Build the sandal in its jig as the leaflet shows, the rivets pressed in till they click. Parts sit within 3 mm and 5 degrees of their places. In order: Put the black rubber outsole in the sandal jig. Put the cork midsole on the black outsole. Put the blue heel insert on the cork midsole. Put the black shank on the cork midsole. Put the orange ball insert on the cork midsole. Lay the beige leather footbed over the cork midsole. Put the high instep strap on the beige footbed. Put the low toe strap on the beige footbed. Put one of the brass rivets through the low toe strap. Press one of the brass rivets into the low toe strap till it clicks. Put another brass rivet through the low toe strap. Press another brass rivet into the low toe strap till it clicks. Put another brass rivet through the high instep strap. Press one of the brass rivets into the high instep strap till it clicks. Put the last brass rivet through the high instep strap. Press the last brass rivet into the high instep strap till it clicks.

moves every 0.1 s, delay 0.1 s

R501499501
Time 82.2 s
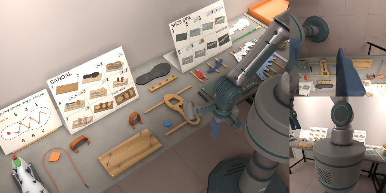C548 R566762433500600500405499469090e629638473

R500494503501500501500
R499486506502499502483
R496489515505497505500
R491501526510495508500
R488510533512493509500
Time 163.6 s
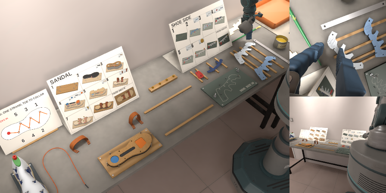C548 R659820658518598489500489401040e674681614

R496502534499483505500
R495502535499482505500
R494502535499482505500
R495502534499483504500
R496502534499483504500
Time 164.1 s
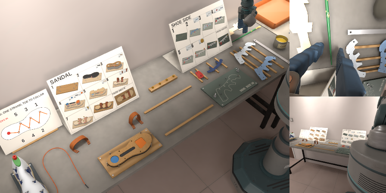C548 R657822677512599491534487407040e676691621

R495502532499484504500
R496502530498485504500
R497501523499488503500
R498500515500492502500
R499499506
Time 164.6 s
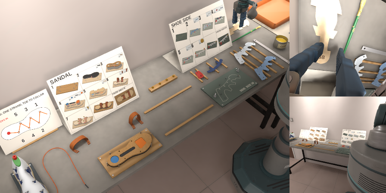C548 R654823694508599490560487421040e678705627

R500499501
R500499499500500500500
hold
hold
hold
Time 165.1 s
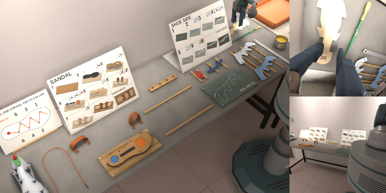C548 R654824696508599490563487423040e678707627

hold
R497507502
R494517505
R492525506501500500500
R492525505
R495520502
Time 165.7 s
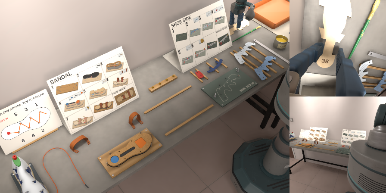C548 R652830698508599490562487423040e676716629

R499513501
R501505500
hold
hold
R501501499
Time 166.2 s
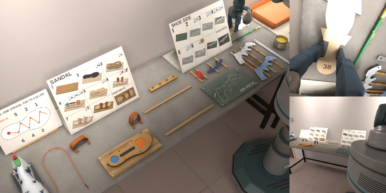C548 R650837699508599491563488423039e675723629

R501502499
R501502499500500500488
hold
hold
hold
hold
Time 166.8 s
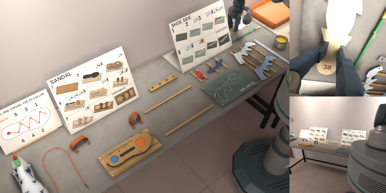C548 R650837699507599491563489423030e675723629

hold
R502497498499499500496
R503491497
R502485497
R502483497
R501487497
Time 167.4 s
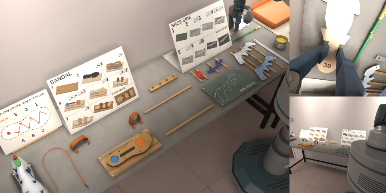C548 R650834699507599491563488423026e676720629

R501493498
hold
hold
R502505500500498500512
R503511502500497500500
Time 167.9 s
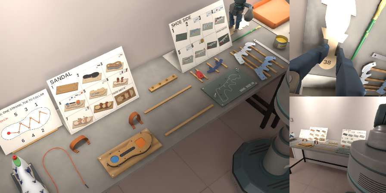C548 R650831698507599491563488424026e676717629

R502514502500498500500
R501511501
R500506499
hold
R501501498
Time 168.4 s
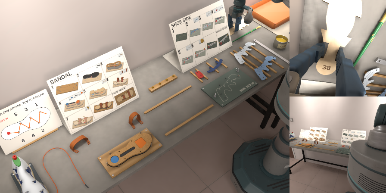C548 R651837700508599491566488425037e676723629

R501501498500500500492
hold
hold
hold
hold
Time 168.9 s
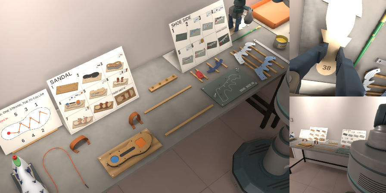C548 R651837700507599492565489425030e676723629

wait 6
R501500498
R501499498
hold
R501498498
R501496498
R501493498
R501492499
R501492499
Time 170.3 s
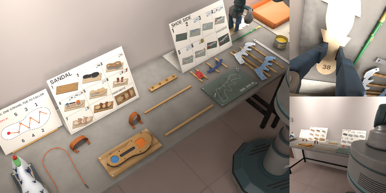C548 R651836699507599491565488425029e676721629

hold
hold
hold
hold
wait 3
R500500499498500498506
